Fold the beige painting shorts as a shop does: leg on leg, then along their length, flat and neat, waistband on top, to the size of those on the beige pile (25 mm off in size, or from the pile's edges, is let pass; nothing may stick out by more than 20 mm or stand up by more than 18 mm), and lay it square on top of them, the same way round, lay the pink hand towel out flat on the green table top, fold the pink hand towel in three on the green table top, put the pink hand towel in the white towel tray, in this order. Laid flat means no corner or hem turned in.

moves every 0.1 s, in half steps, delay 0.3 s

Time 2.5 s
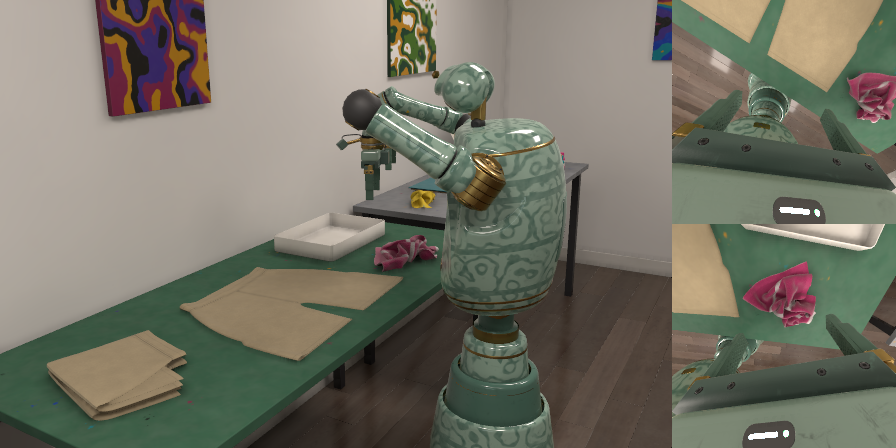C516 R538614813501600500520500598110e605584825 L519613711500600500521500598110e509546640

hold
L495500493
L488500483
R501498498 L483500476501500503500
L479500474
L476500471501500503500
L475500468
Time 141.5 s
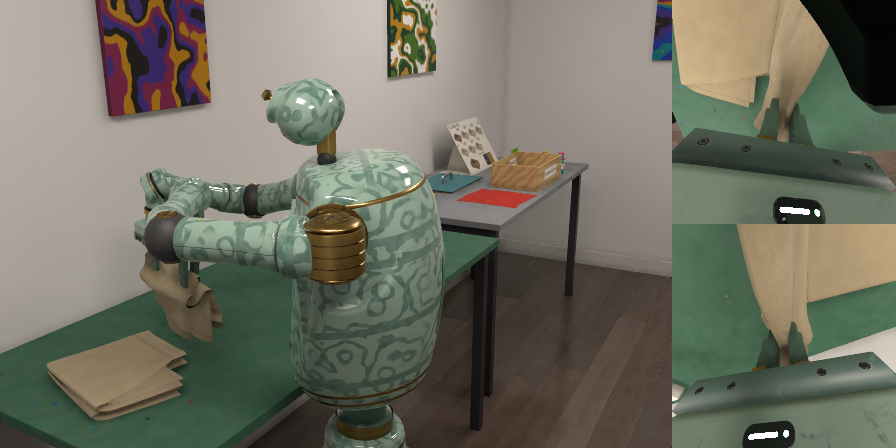C516 R381644652491599510426500432013e438611692 L406642620488598513573500568014e417590541

hold
hold
hold
R495502496500498500500 L497502496500498500500
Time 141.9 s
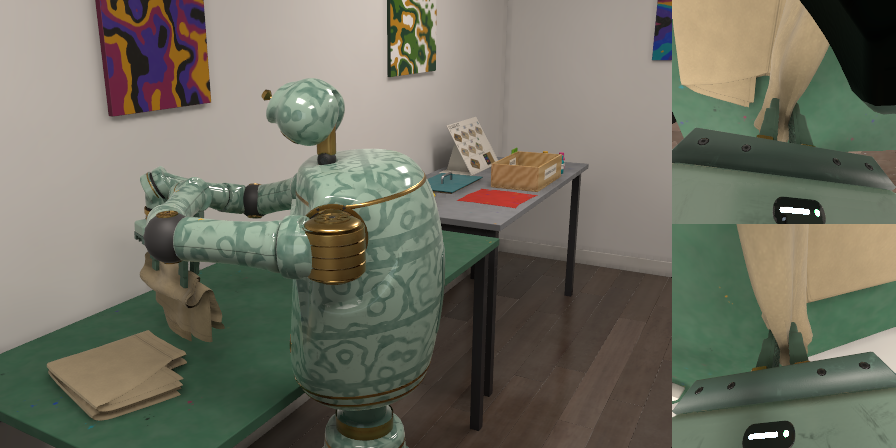C516 R381644652491599510426500432013e438611692 L406642620488598513573500568014e417590541

R491508491500496500500 L495508493500496500500
R490510489500496500500 L493510492500496500500
R487510489502496501500 L493510492500496500500
R487510489501496503500 L491512491500494500500
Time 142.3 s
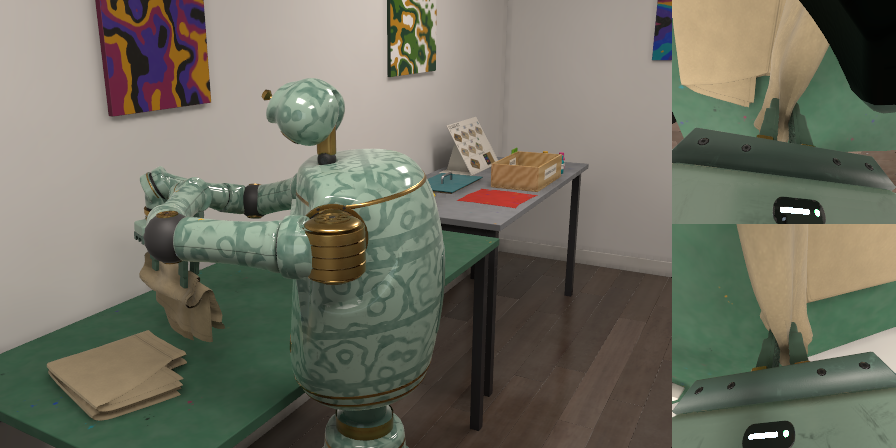C516 R380644652491599510427500432013e437611691 L406642620488598513573500568014e417590540

R486512487499496502500 L490514489500494500500
R485516484500494500500 L490514489
R484518483 L488516488500496500500
R483520485 L485520484
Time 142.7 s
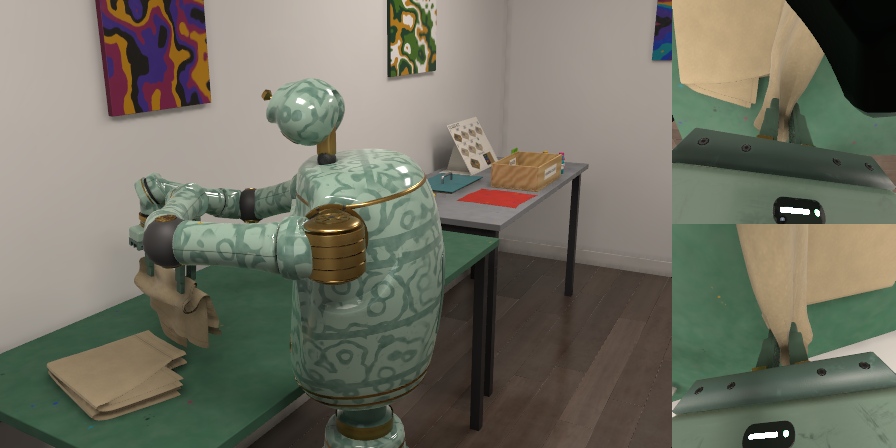C516 R377647650490599510428500430013e435614688 L404645618488599512571500570014e417592539

R481520484 L484522483
R480524482499498502500 L483526481
R481528480 L481528480
R481530480 L482530478
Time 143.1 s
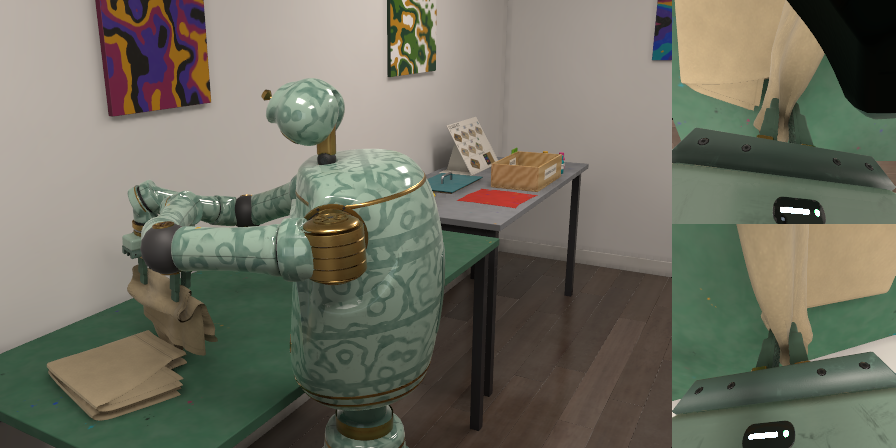C516 R374652646491599510430500428013e433617684 L401649616488599512570500572014e416595537

R479530479 L480530477
R478532476 L480532477
R476532475e490526460 L478534476
R475532477 L477532474
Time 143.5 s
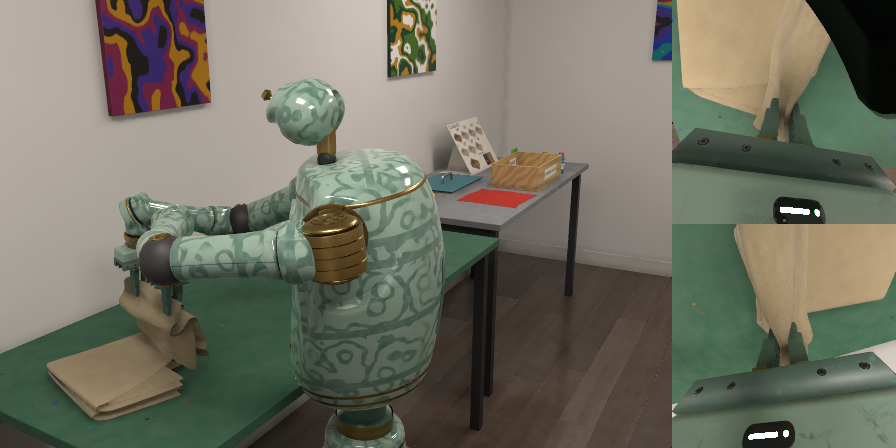C516 R369658642490599509430500428013e430622678 L396656611488599512570500572014e416599533

R478532476 L479532474
R478530476 L478532476
R475530477 L478530476
R477528478 L478528476
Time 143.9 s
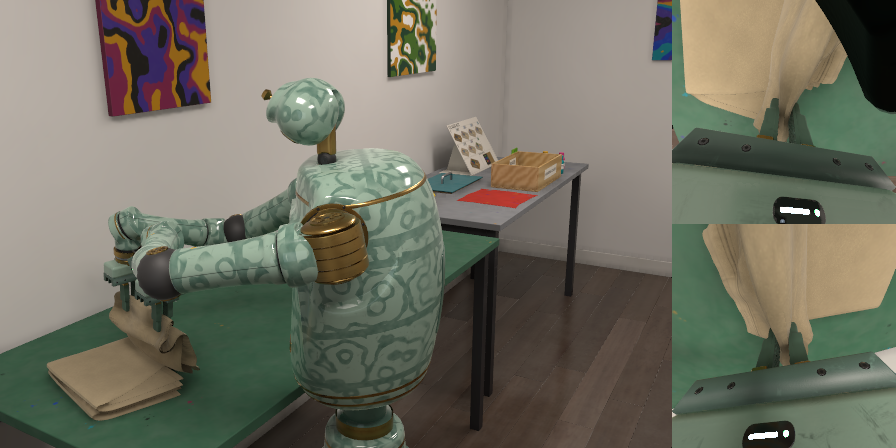C516 R364666637490599509431500428013e428627670 L391664606488599512570500572014e416604529

R479524479 L480526477
R478522481 L481522480
R480522482 L483522481
R484520483 L483520481
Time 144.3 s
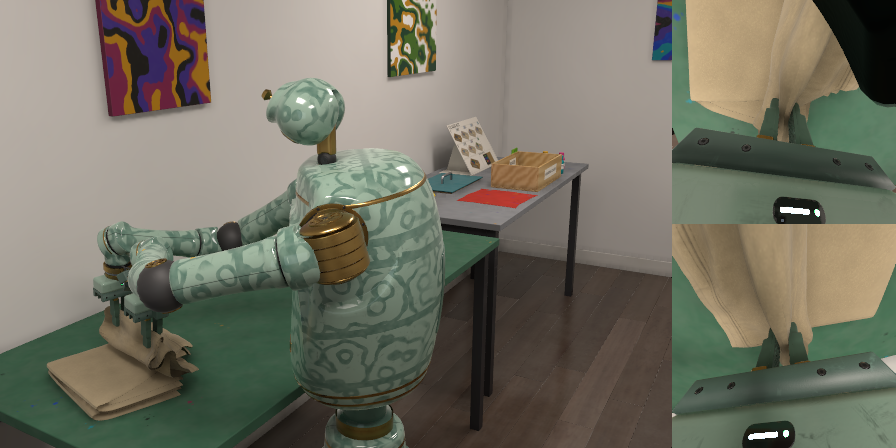C516 R358673631490599509431500428013e425629662 L385671601488599512569500572014e416609526

R483516485 L484516481
R485514486 L488514483
R486512487 L489514486
R487512489 L489512486
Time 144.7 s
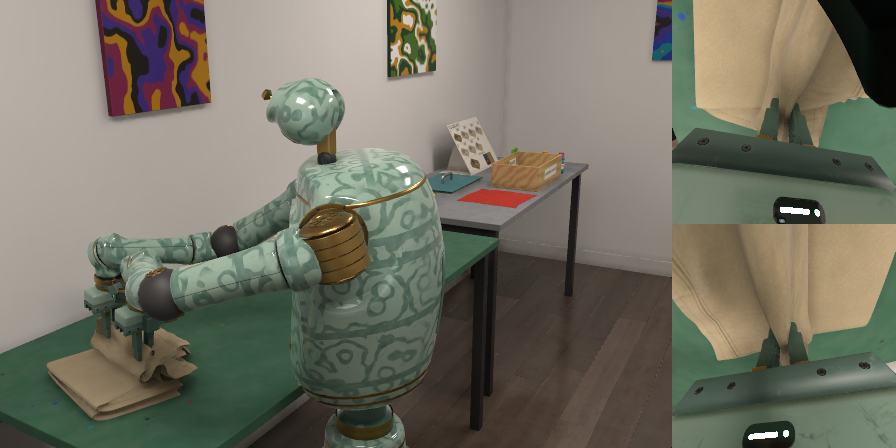C516 R354678627490599510431500428013e423629655 L381676597487598512569500572014e417612524

R489512490 L489510486
R489510490 L489510486
R489510490 L491512487
L494510490
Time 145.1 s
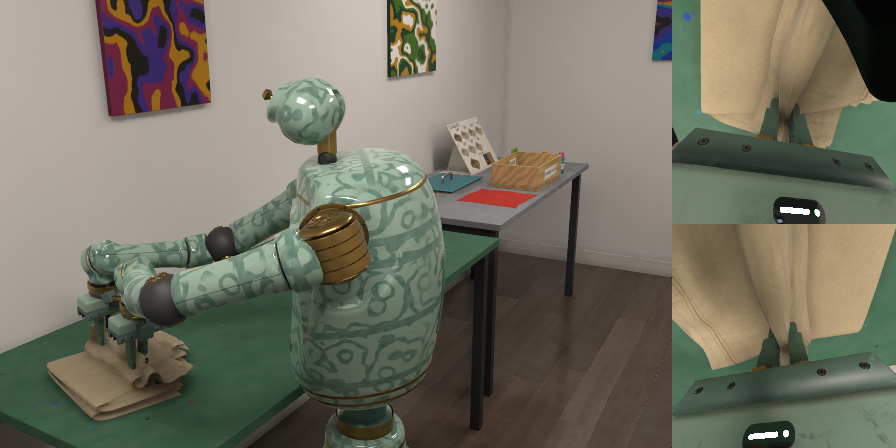C516 R351681624490599509431500428013e421628650 L378679594487598513569500572014e417613523

R496508498
hold
hold
hold
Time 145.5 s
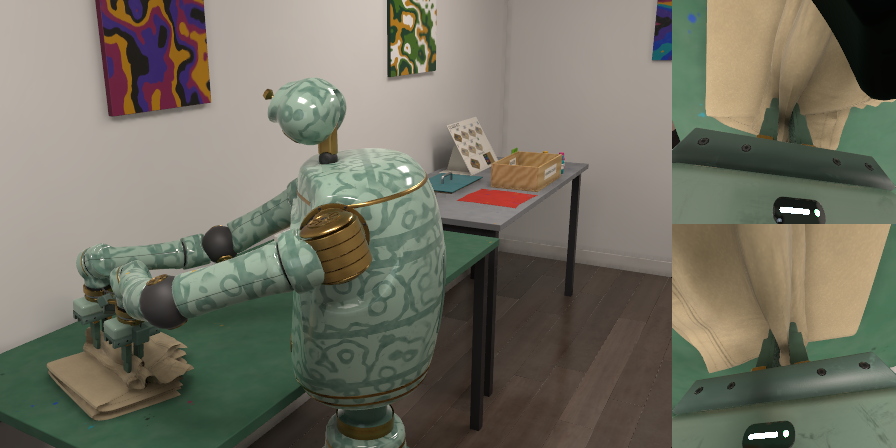C516 R349682623490599510431500428013e420627647 L376680593487598513570500572014e418614523

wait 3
R498502499 L498502495
R496498498500500500512 L498498495498498499511
R493500497 L494500490
R491500491499500502515 L491500487498500499523
R492498489 L492498489
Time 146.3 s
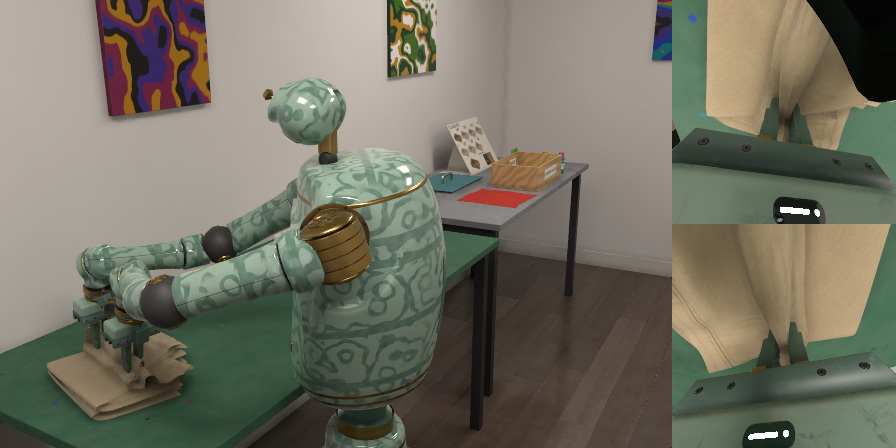C516 R349682623490599510431500428013e420627647 L376680593487598513570500572014e417614522

R491498491500500500512 L491498491499500502512
R491500491 L491498491
R492500489500500500512 L491500491500498500512
R492498489 L491500491
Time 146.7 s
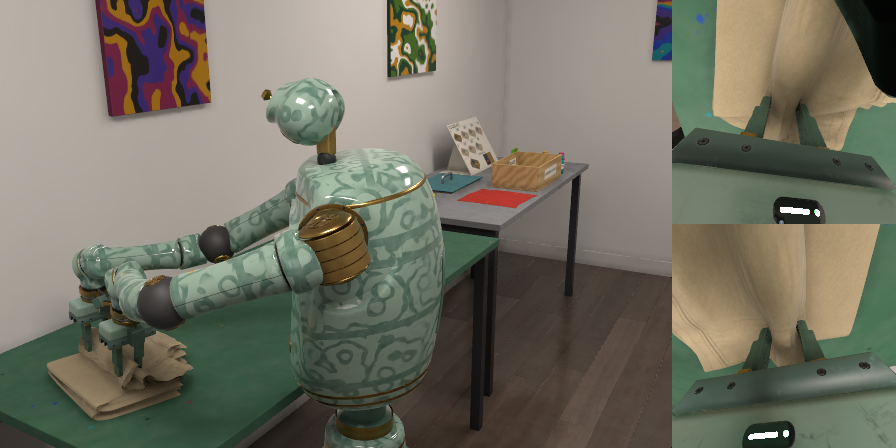C516 R347682621490599510431500428037e419626645 L375680590488598512570500572037e417614521

R492498489499500502512 L493498492500500500512
R492500489 L491498491
R491500491500500500512 L489500490500500500512
R489500490 L492500489
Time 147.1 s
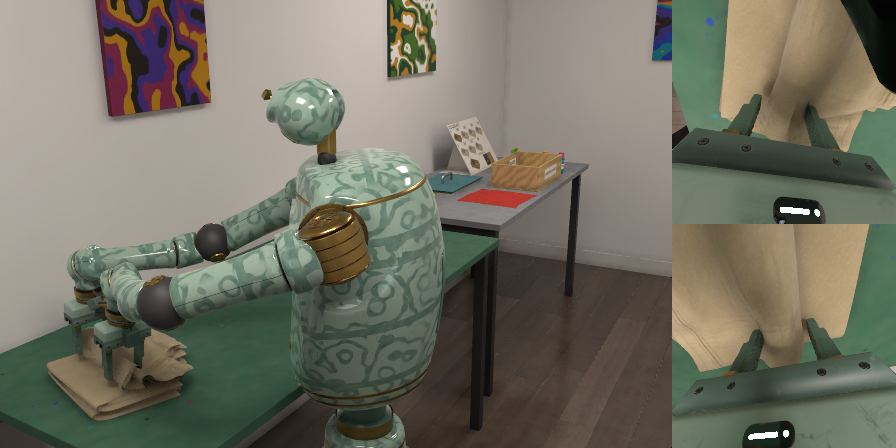C516 R345682619491599510431501428061e417624641 L372680589487598512569500572061e417614521

R489498490500500500512 L492500489500500500512
R492498489 L492500489
R492500489500500500512 L491500491500500500513
R492500489 L491498491
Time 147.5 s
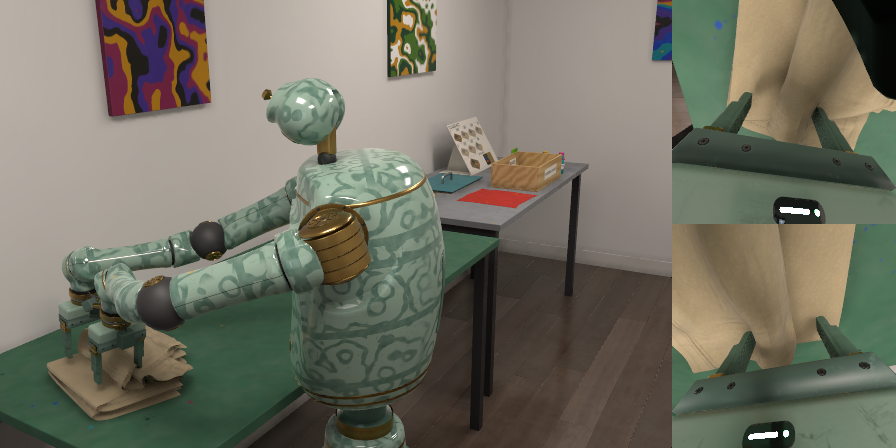C516 R343682617490599510431500428085e416621637 L370680587487598512569500572085e417614520

R491498491 L493498492
L495500493
L499500497
R498500499499500502500
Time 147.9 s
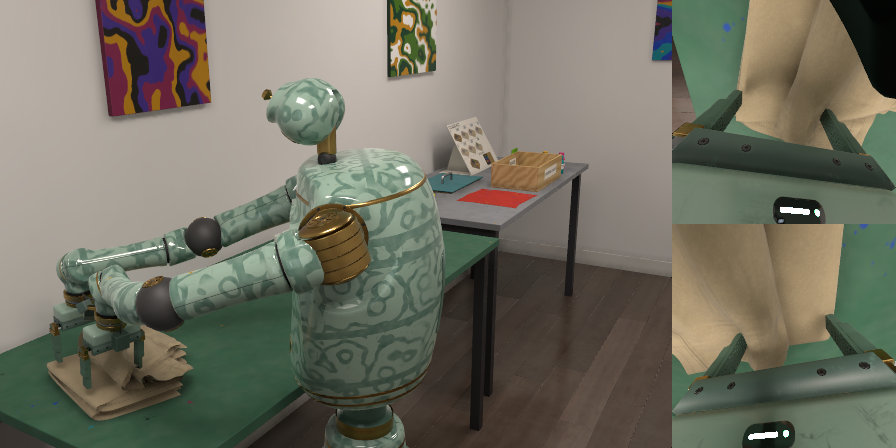C516 R341682615491599510430501428109e414617631 L368680584488598512569500572110e417614520

hold
hold
hold
hold
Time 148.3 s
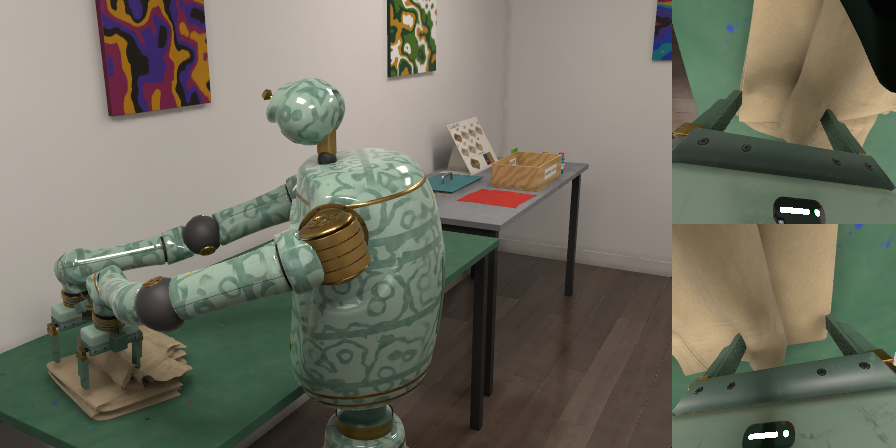C516 R340682614491599510430500428110e414616629 L367680584488598512569500572110e417614519

R501498498 L500498500
R501488498 L500488500
R500474500 L500474500
R500464500 L500464500
R504458502500500500492 L502458501499500502492
R508456506 L508456506
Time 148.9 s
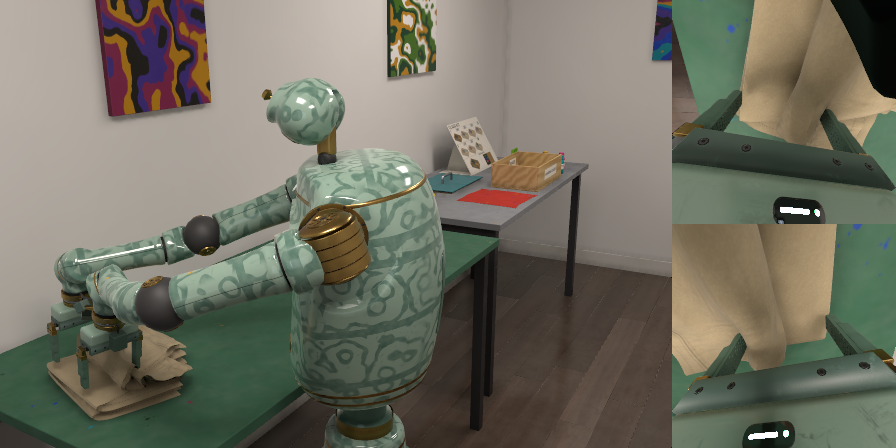C516 R340681614490599510430500428109e414616630 L367679584488598512569500572110e417613519

R515460514500500500493 L514458513500500500492
R526468524 L525466523
R532474531500500500496 L532474531500500500496
R530482530 L531482528
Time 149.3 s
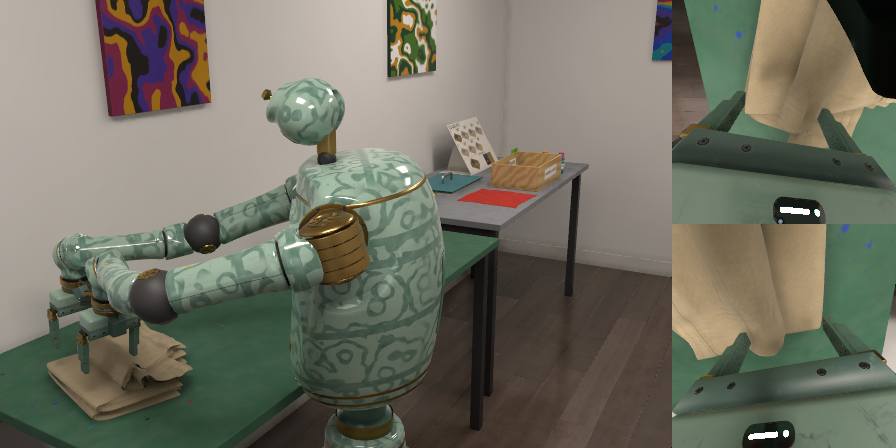C516 R340672614490599509431500428101e414616635 L368670584487598512569500572102e415609517

R525490523 L525488523
R515496511 L514494513
hold
R502498501
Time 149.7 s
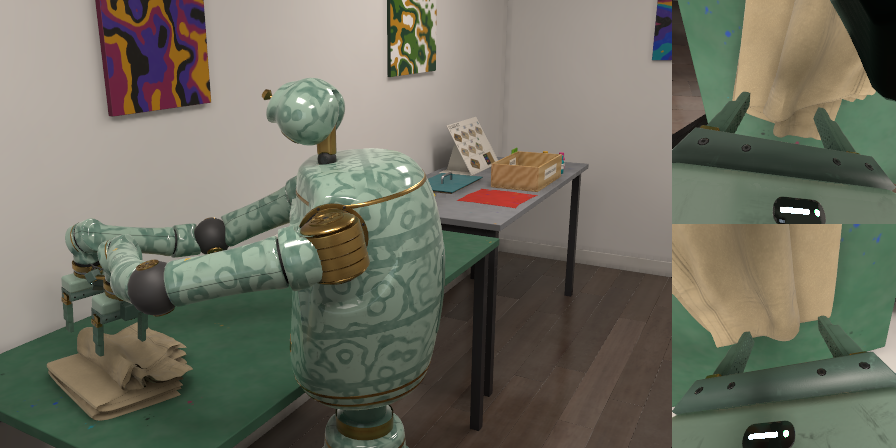C516 R346666620489599509431499428090e417622646 L374664590487598512569501572090e415606519

hold
R502498501500500500496 L502500501500500500497
R508500506 L503500512
R515502511500500500495 L503500526500500500494
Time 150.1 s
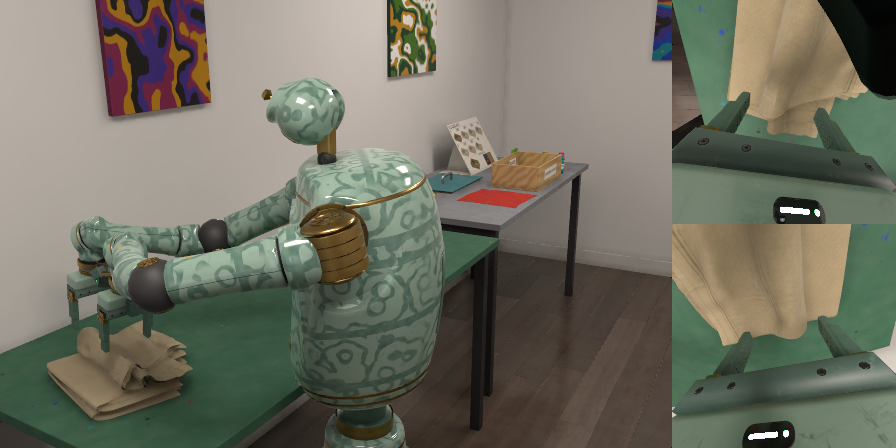C516 R348666622490599509431500428090e418623648 L375664591487598512569500572090e415605520

R521504517 L502502537
R524506518500500500492 L503506544500500500492
R525510521 L506510547
R526514519501500498491 L505514549500500500491
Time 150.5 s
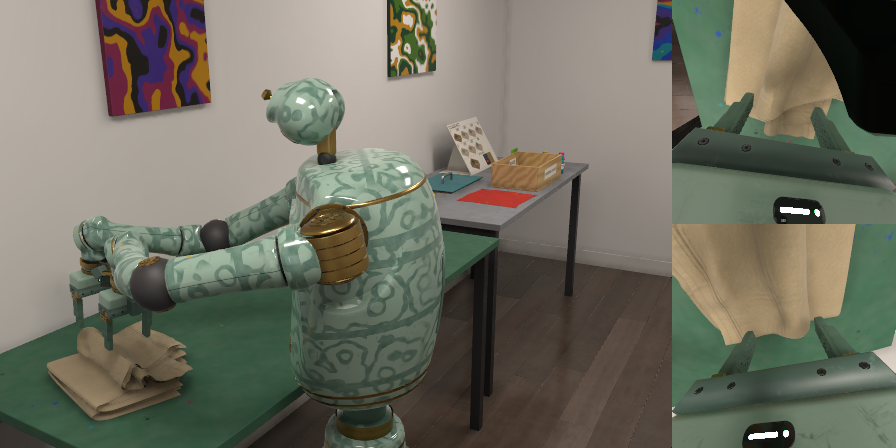C516 R350666623490599510431500428081e419624650 L376664594487598512569500572081e415605523

R524518518 L505520545
R521524517500500500496 L505526536501500503496
R515526511 L505528522
R510530507 L503530512500500500500
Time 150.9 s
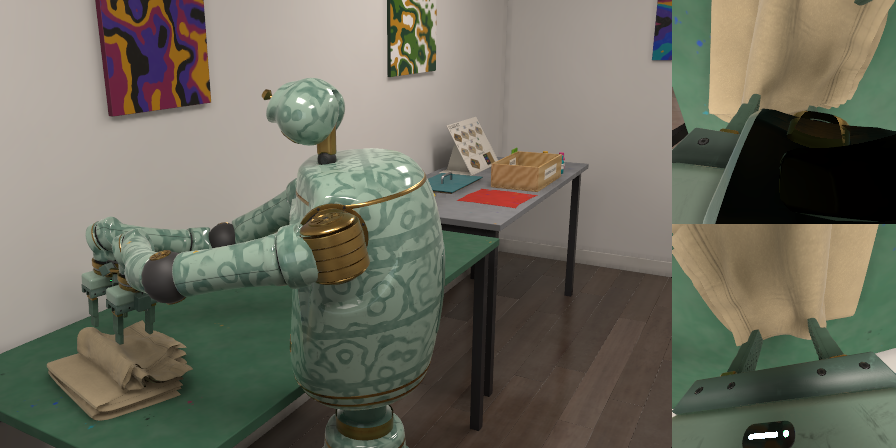C516 R355668627490599510431500428064e422628656 L376666605488599512569500572064e417606534

R505532503 L502532505
R504532502 L503532504
R502530501 L504530502
R502524501 L503522499
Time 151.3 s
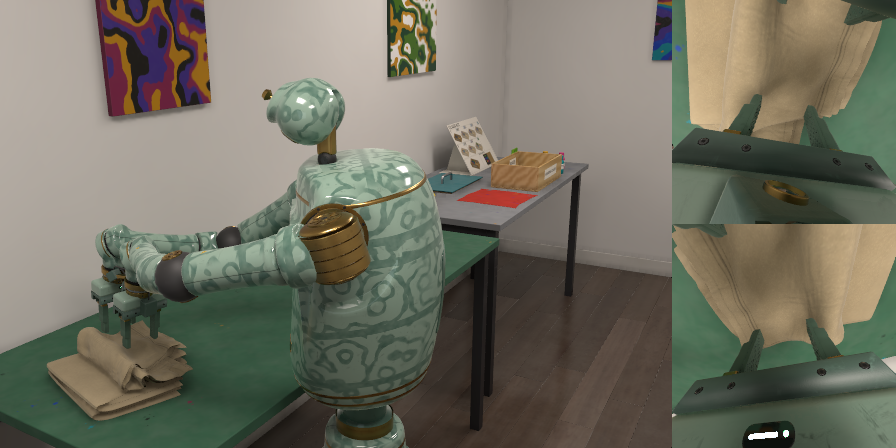C516 R358674630490599510431500428060e426632659 L377673610488599512569500572060e421609542

R500512500 L503512499
hold
hold
L501500498
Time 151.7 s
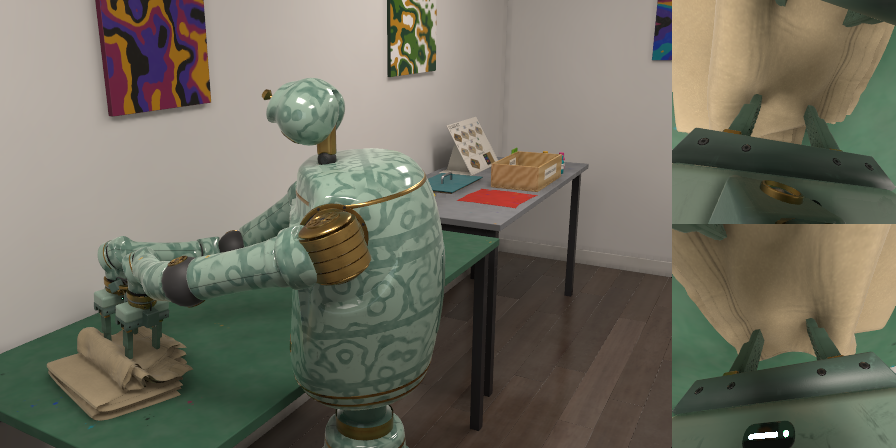C516 R359681631490599510431500428060e428634659 L378679611488599512569500572060e423613544

hold
hold
R502502501
L500500500
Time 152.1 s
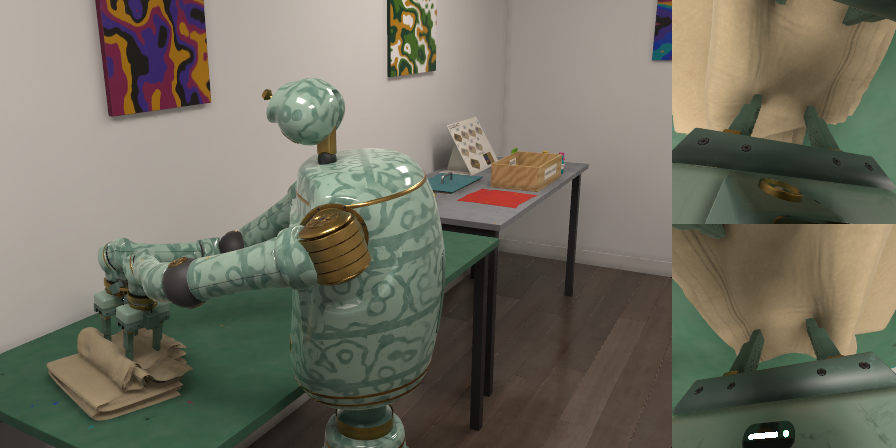C516 R359682631490599510431500428060e428634659 L378680611487599512569500572060e423613543

R501502498 L500502500
R501502498
R500502500
R500502500 L502502501
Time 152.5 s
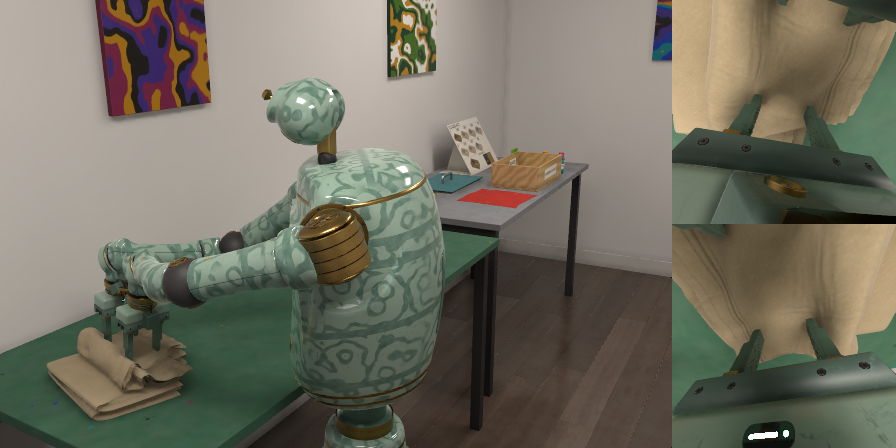C516 R359682631490599510431500428060e428634659 L378680611487599512569500572060e423613543

R500502500
R502502501 L501500498
hold
hold
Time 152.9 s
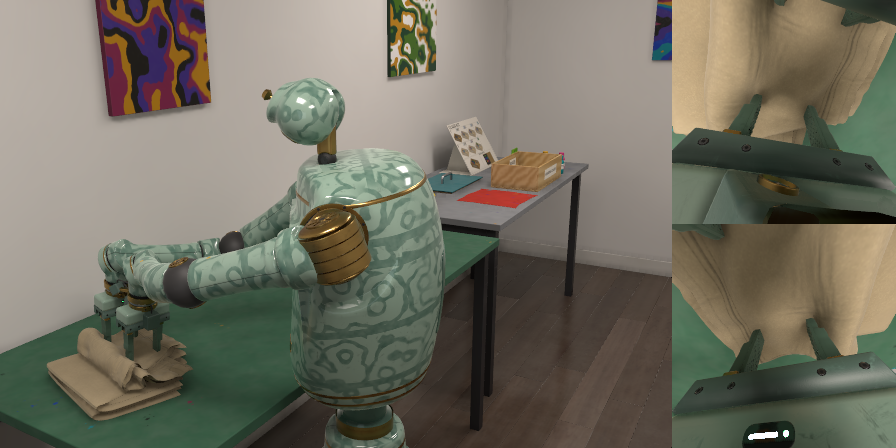C516 R359683631490599510431500428060e428634659 L378681611487599512569500572060e423613544

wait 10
R500502500 L500502500
hold
hold
hold
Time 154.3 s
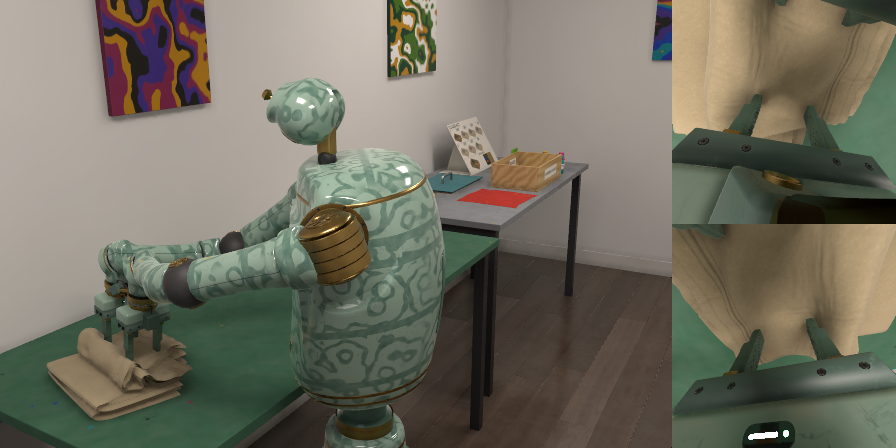C516 R359683631490599510431500428060e428634659 L378681611487598512569500572060e423613544

R502502501
L501502498
R500502500
R502502501 L504502502
R508500506 L508502506
R513502511 L511500510
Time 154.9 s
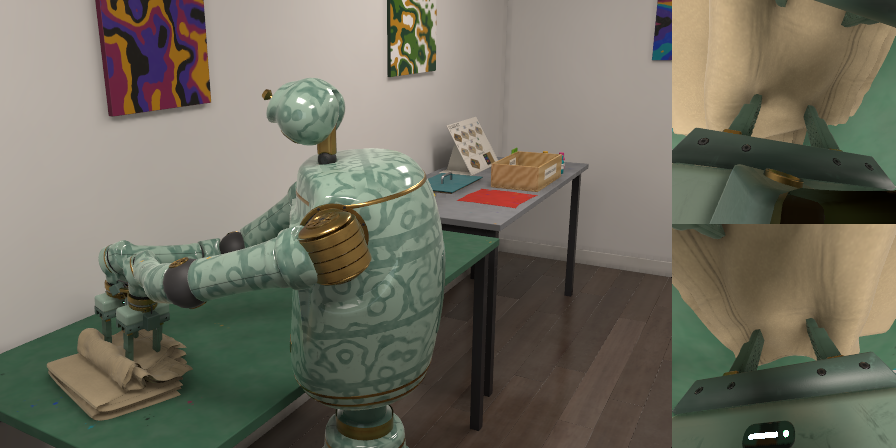C516 R359683631490599510431500428060e428635659 L378681611487598512569500572060e423613544

R513502511 L512500512
R510500511 L512500512
R510500511 L513502511
R513502511 L515502511
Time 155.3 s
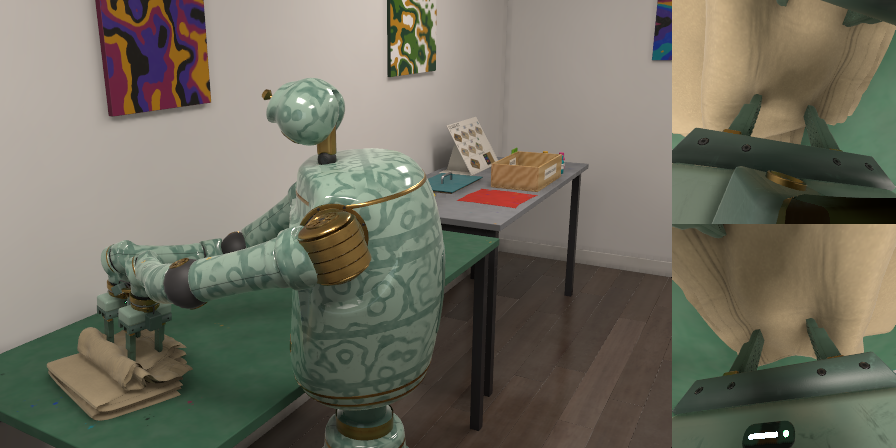C516 R360684632490599510431500428060e429635660 L379681612487599512569500572060e423614544

R513502511 L514502513
R513500511 L512502512
R513500511 L511502510
R509502509 L510500507
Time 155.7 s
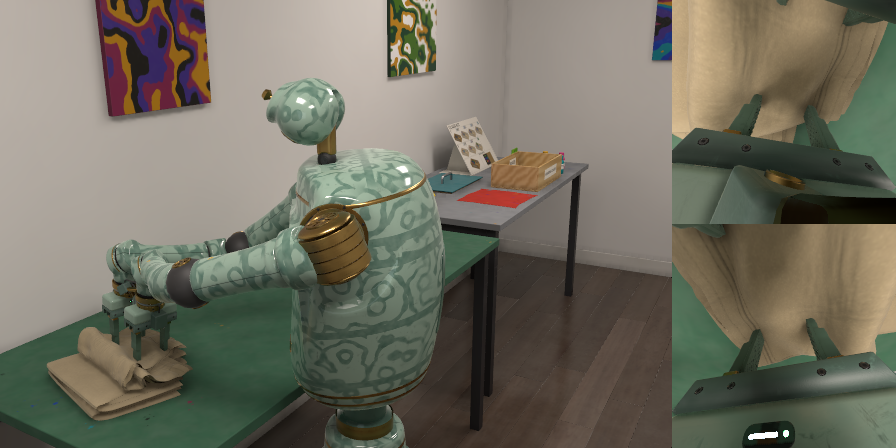C516 R363684634490599510431500428060e431636663 L382682614487599512569500572060e424614546

R505502504
L502500501
hold
hold
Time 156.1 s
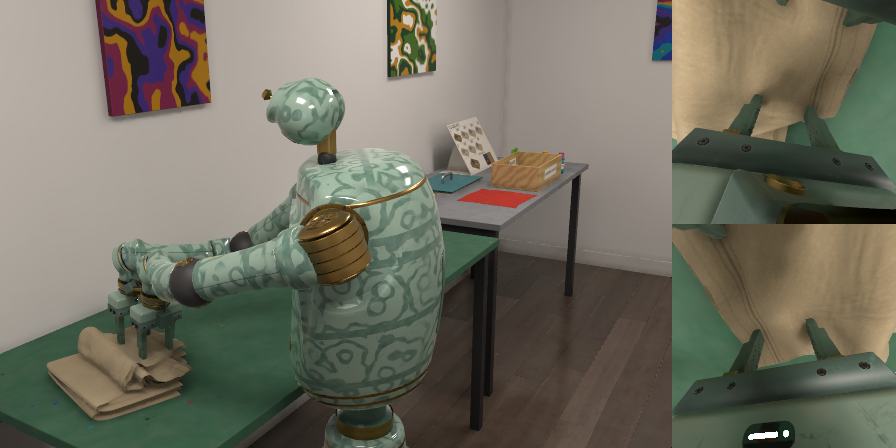C516 R365684637490599510431500428060e433637666 L384682616487599512569500572060e425614547

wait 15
L502500501
R502502501 L502502501
R502504501 L502504501
R502504501
L500504500
R500504500
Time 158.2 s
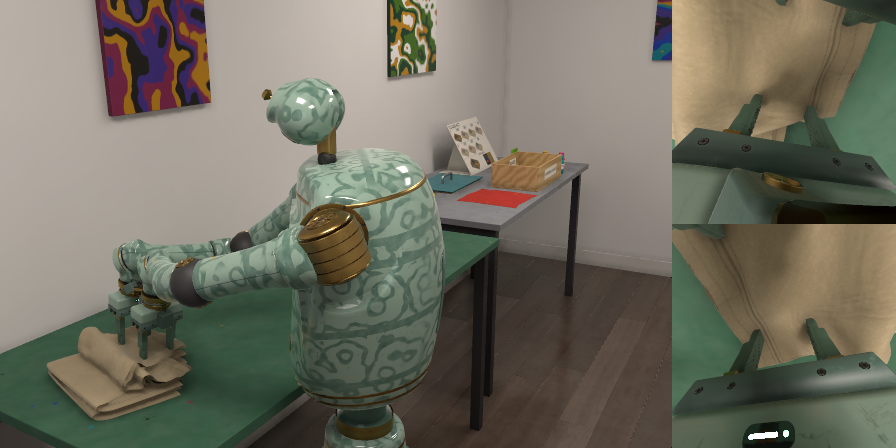C516 R365685637490599510431500428060e433637666 L384683617488599512569500572060e425615547

hold
R502502501
hold
R502504501 L502504501
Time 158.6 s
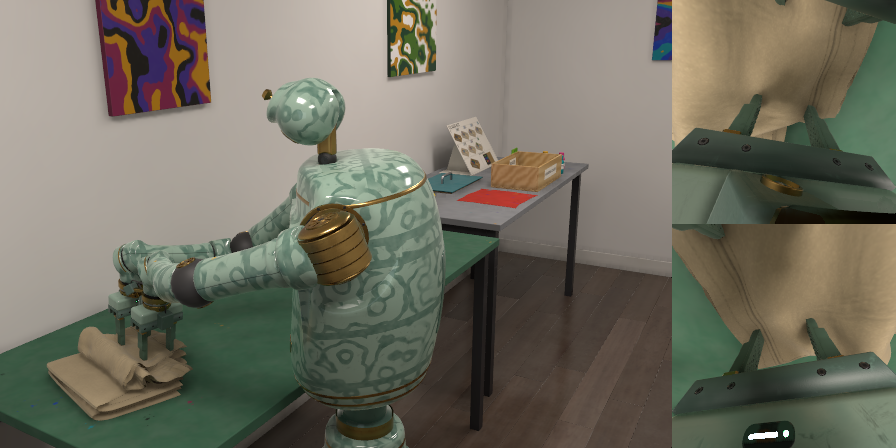C516 R365685637490599510431500428060e433637666 L384683617487599512569500572060e425615548

hold
hold
L500502500
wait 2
R504504502 L504502502
R506504505 L506502505
R511502510 L509502509
R512504512 L513502511
R512504512 L513502511
R513504511 L513502511
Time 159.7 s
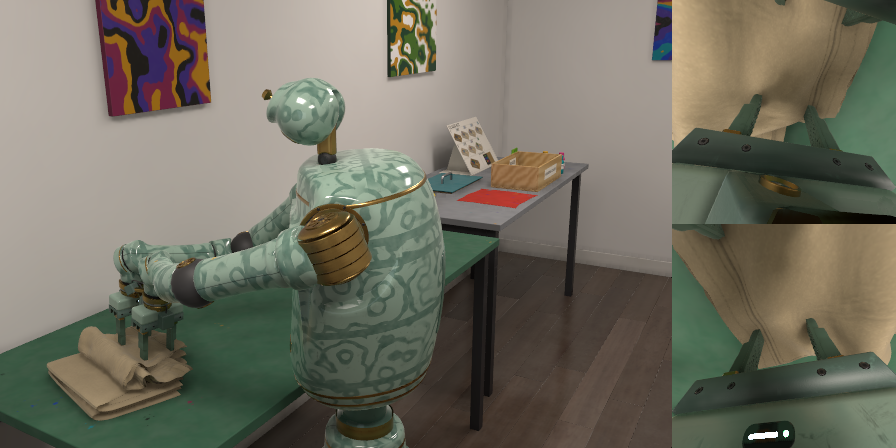C516 R365685637489599509431499428060e434637666 L384683617487599511569501572060e426615548

R514504513 L513504511
R514502513 L510504507
R511504510 L506502505
hold
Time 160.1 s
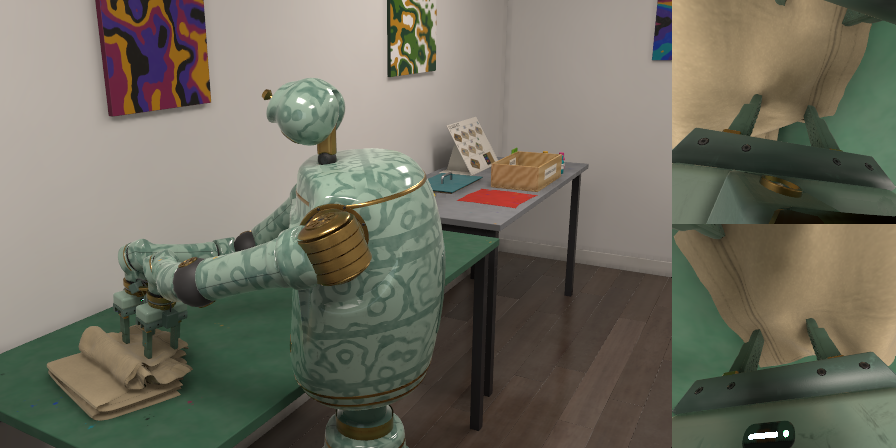C516 R367685639489599509431499428060e436637669 L386683619487599511569501572060e426615549

R503504504
hold
hold
R503504504501500498492 L504504502503500499492
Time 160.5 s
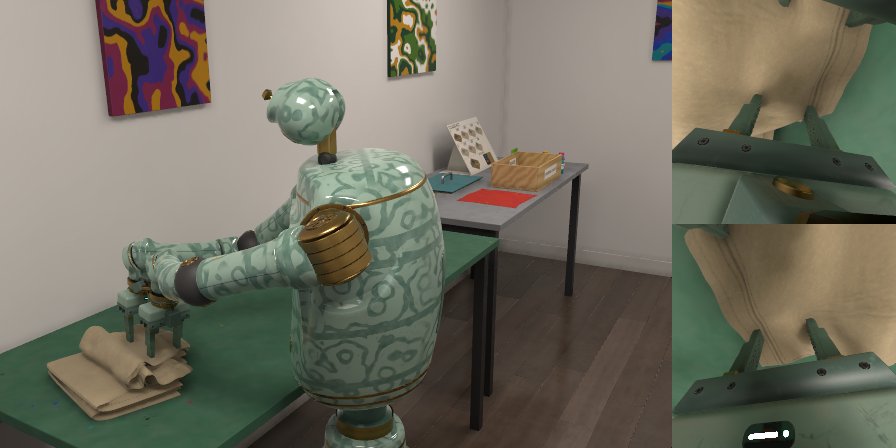C516 R369685640489599509431499428060e437638671 L387683620487599511569501572060e427615550

hold
R504506502
hold
R501506503501500498493 L502506501501500498493
hold
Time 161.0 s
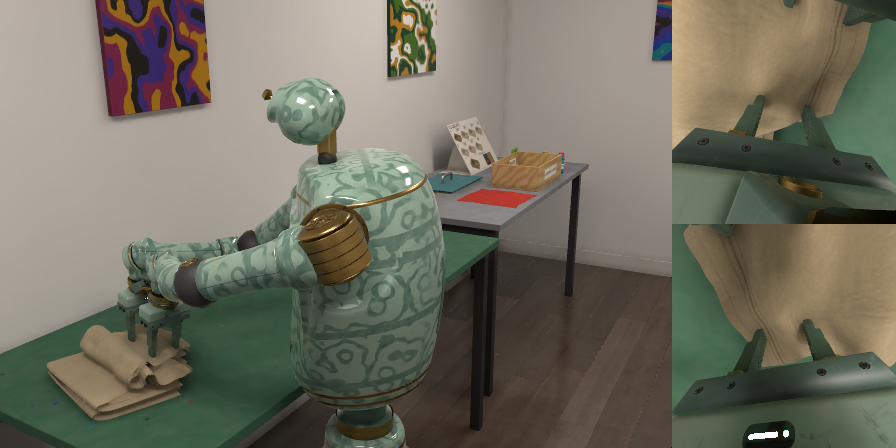C516 R369685641490599509431500428053e437637671 L388683620487598512569501572053e426615549

L504504502
hold
R504506502501500498492 L504506502501500498492
hold
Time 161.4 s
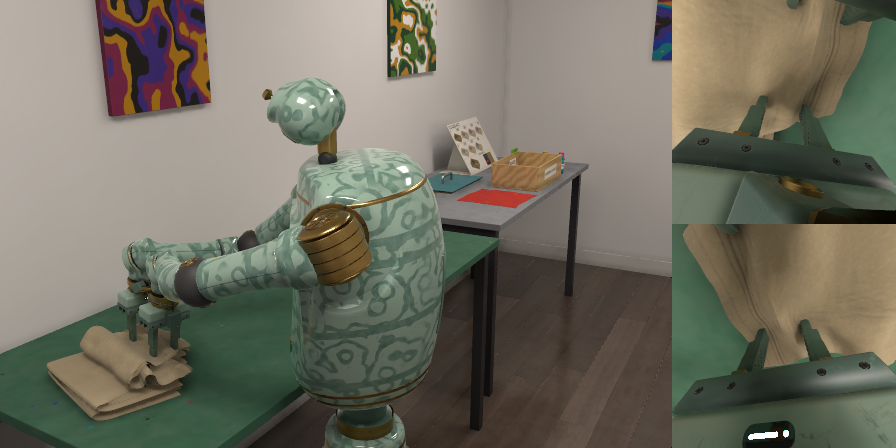C516 R369685641490599509431500428046e437637671 L387683620487598512569501572046e426615549

L504504502
R501506503
R501506503502502501493 L504506502501500498493
hold
R502506501501500498500 L504504502
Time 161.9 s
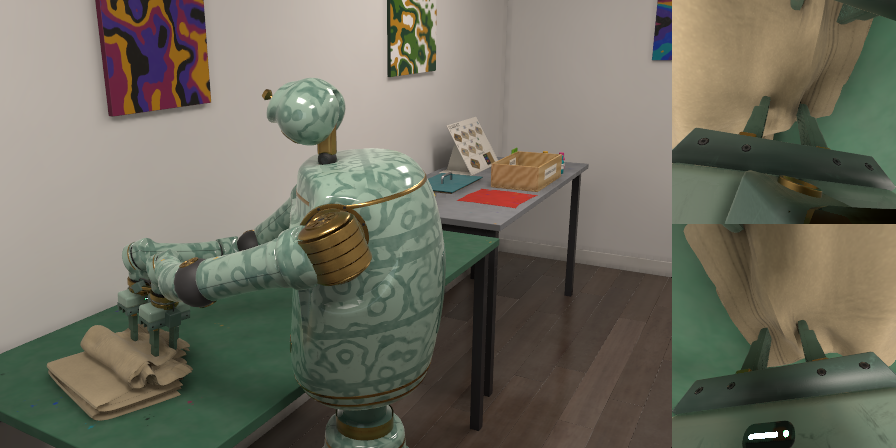C516 R369685641490599509431500428039e437637671 L388683620487598512569501572038e426615549

hold
R502506501501500498492 L502506501501500498492
hold
R502506501
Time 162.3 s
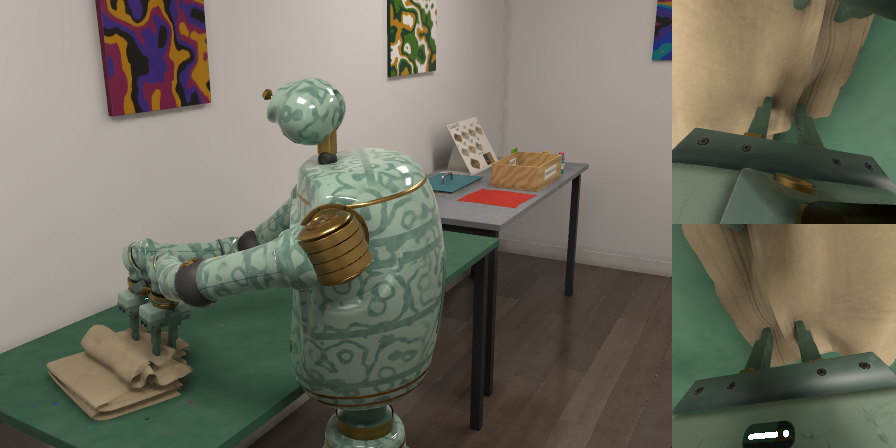C516 R369685641490599509430500428032e437638671 L388683620487598511569501572032e426615550

hold
R502506501500500500493 L502504501501500498493
hold
L502506501
hold
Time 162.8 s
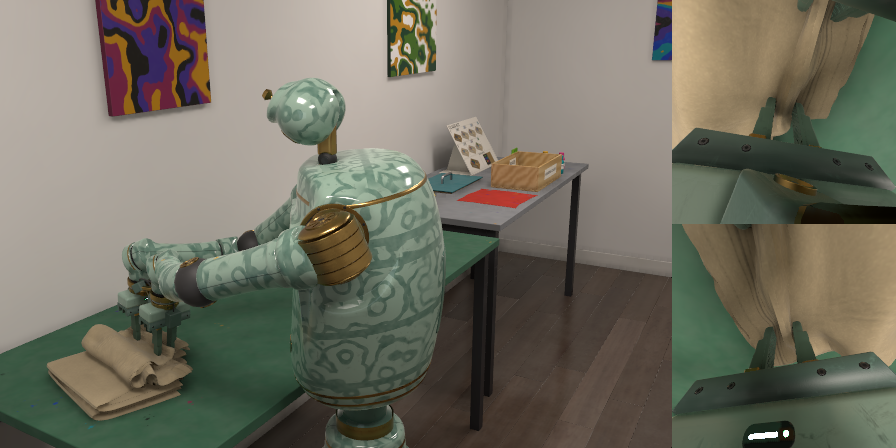C516 R369685641490599510431500428025e437638671 L388683620487598511569501572024e427615550

R502508501501500498491 L502506501501500498491
R502506501500500500491 L502506501501500498491
R500506500500500500494 L503504499500500500495
R500506500500500500494 L503506499500500500495
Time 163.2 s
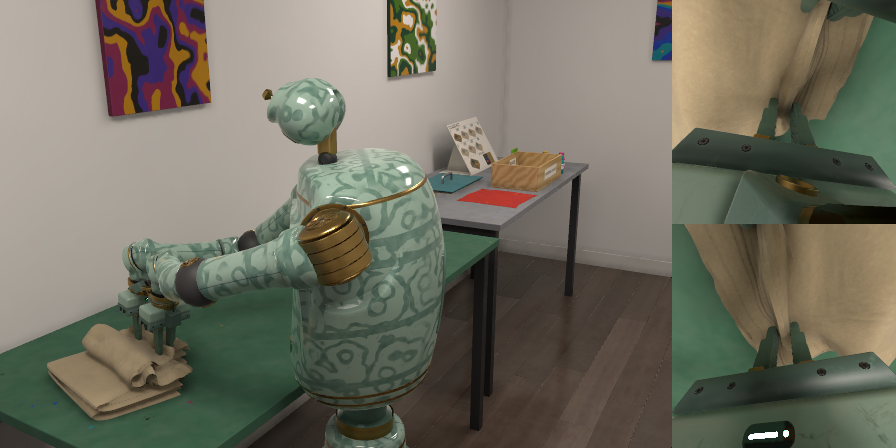C516 R369685641490599510431500428012e437638671 L388683620487598512569501572010e427615550

hold
hold
hold
R499506502
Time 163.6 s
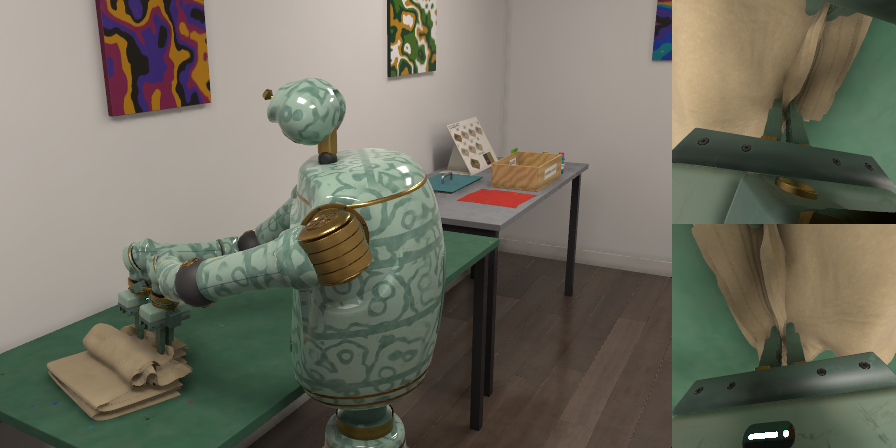C516 R370685641490599510431500428008e437638671 L388683620486598512569501572008e426615550

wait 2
R498500499 L501500498e501508498
R495494497 L501492498
R492486494 L497484496
R491478491499502502500 L496476494
R488470488 L494472490
R486466487497500501490 L490468489497500501500
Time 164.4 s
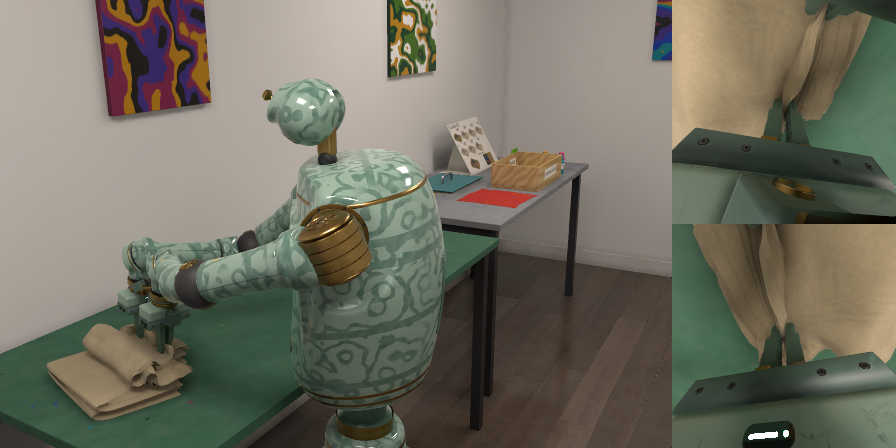C516 R369684640490599510431500428007e437637671 L388683620487598512569501572007e426616549

R486464487496500503500 L488464488
R486466487 L486466487497500501500
R486470487499500502500 L487472485
R488476488499500502500 L489476486497500501500
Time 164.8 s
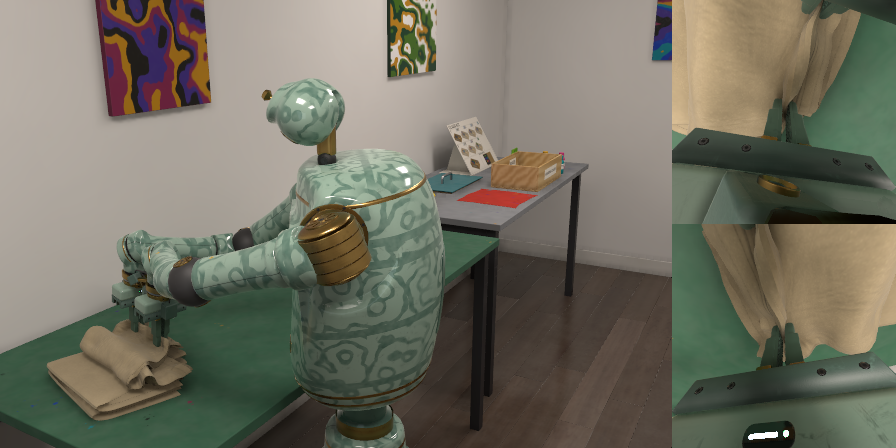C516 R366678638489599508430499428005e433635669 L386677618487598511569501572007e424613547

R489480490 L490480489
R494486495499500502500 L493486492
R497492496 L496492494
hold
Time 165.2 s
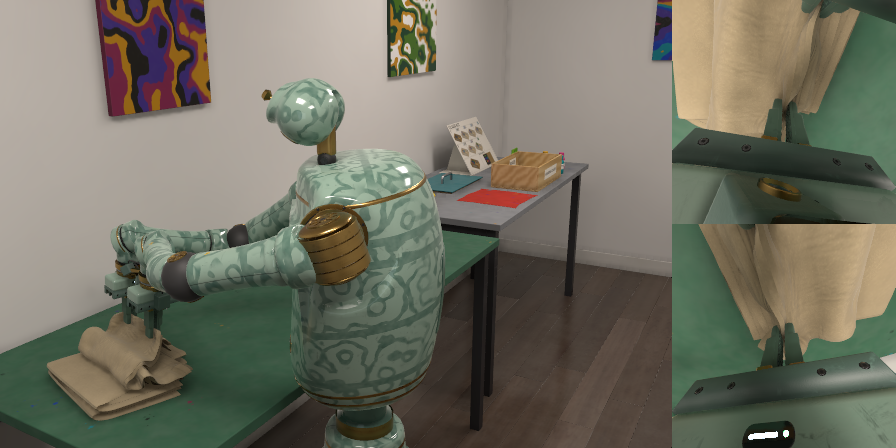C516 R363672635488599507430497428005e430632668 L383670615486599510569503572007e422610545

hold
hold
hold
R497492496 L497492496499500502500
